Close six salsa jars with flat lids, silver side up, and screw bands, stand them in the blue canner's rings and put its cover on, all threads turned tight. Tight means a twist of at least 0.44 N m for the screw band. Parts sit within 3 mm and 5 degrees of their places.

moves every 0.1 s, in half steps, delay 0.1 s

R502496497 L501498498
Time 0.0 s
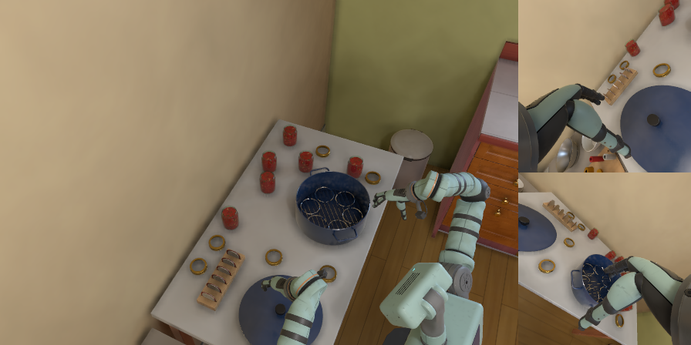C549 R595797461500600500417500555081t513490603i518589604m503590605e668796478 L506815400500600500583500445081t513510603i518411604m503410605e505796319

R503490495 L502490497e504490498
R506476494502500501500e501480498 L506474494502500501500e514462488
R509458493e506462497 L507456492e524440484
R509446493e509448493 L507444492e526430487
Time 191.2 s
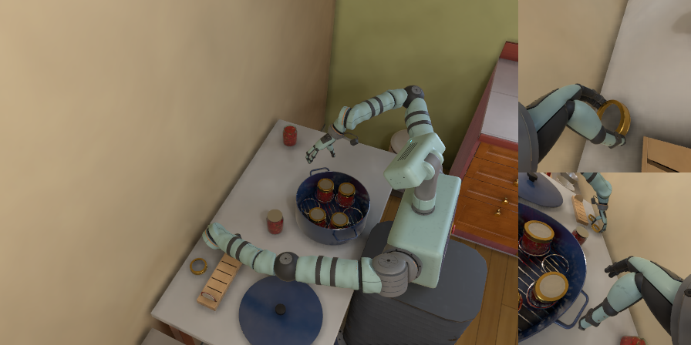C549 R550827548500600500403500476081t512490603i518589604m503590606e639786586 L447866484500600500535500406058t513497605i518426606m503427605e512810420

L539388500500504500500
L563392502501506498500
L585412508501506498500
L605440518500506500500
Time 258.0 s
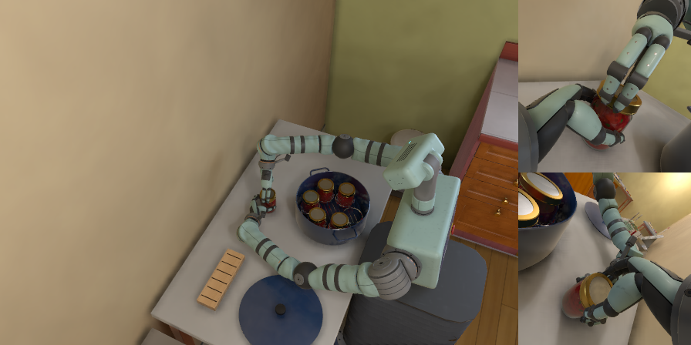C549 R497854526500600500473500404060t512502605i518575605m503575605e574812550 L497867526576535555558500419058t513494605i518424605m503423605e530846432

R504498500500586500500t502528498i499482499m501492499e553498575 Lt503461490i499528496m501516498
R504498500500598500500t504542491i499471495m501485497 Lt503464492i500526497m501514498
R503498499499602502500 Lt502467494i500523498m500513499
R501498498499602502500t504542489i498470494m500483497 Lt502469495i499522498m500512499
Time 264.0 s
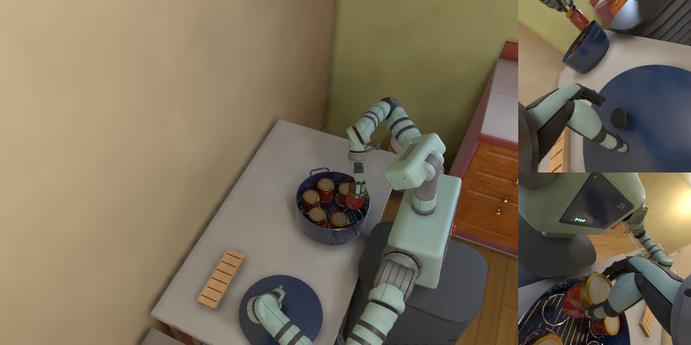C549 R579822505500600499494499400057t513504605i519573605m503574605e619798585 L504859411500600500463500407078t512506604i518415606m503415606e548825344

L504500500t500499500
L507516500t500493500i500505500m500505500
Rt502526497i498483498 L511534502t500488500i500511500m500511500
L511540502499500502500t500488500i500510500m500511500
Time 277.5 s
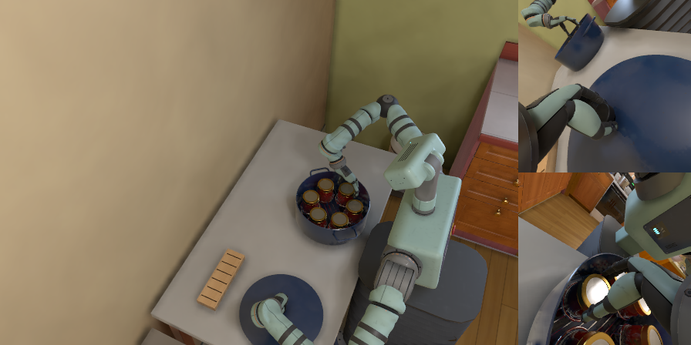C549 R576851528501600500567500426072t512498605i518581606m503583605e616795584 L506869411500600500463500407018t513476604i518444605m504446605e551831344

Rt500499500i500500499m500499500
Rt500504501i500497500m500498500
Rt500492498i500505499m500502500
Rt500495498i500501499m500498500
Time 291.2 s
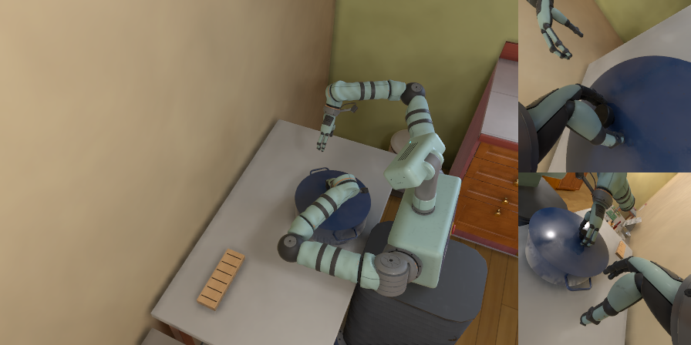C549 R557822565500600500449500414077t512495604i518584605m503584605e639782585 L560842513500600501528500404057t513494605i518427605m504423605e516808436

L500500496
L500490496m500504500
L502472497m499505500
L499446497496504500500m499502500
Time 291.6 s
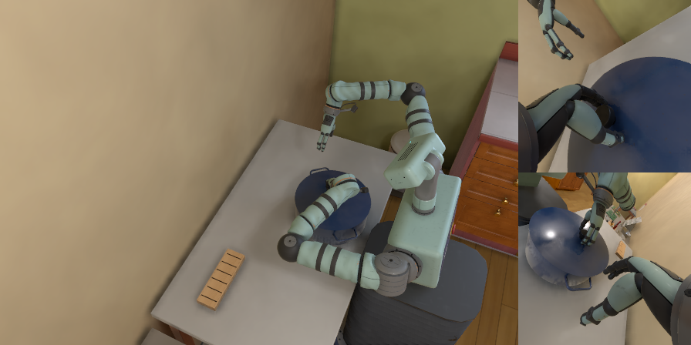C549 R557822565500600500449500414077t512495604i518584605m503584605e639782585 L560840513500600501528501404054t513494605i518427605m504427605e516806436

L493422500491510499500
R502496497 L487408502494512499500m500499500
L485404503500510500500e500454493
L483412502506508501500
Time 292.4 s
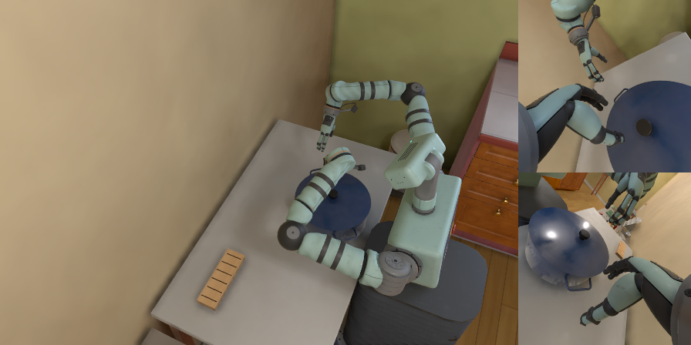C549 R557822565500600500449500414077t512495604i518584605m503584605e639782585 L555810514500600499519499402054t513494605i518427605m503427605e517788434

hold
hold
hold
L502496497
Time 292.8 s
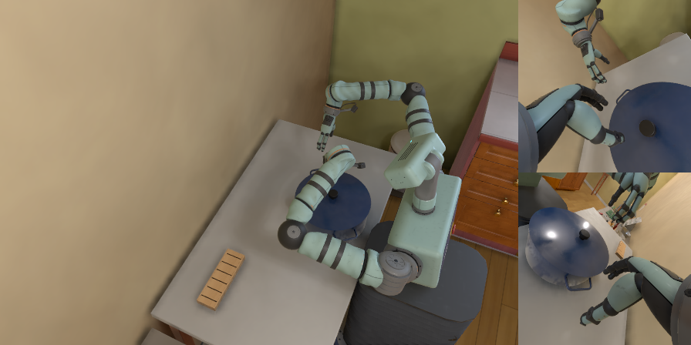C549 R557822565500600500449500414077t512495604i518584605m503584605e639782585 L555808514499600500519500402054t513494605i518427605m503427605e517786434

hold
hold
hold
hold
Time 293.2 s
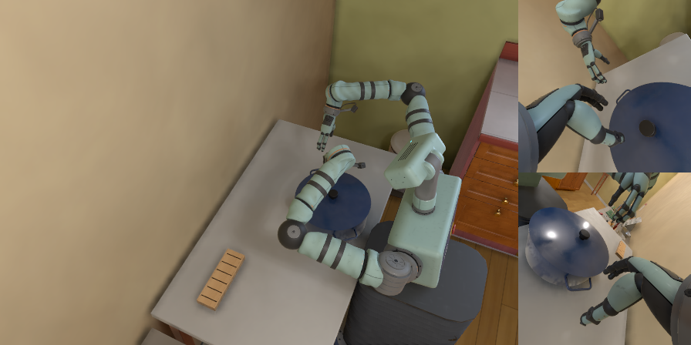C549 R557822565500600500449500414077t512495604i518584605m503584605e639782585 L555808514499600500519500402054t513494605i518427605m503427605e517786434

hold
hold
hold
hold
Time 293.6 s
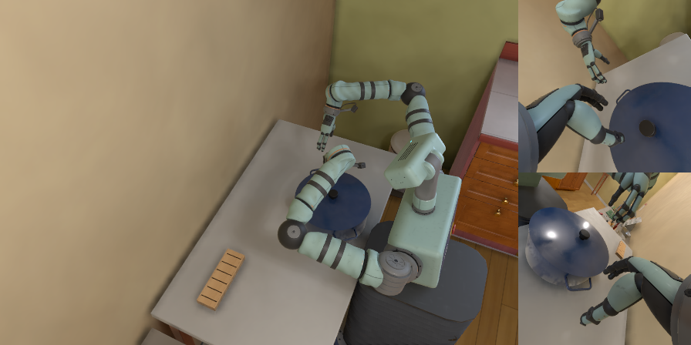C549 R557822565500600500449500414077t512495604i518584605m503584605e639782585 L555808514499600500519500402054t513494605i518427605m503427605e517786434

done
